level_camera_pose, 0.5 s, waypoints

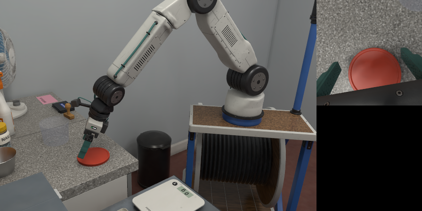R -250 523 881, -43 90 -4, -10 -1 100, 110. Camera 1374, 1 38 92, 100 -2 0
R438631470457590496490499600110

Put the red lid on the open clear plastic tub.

R438639470461592496490500600110
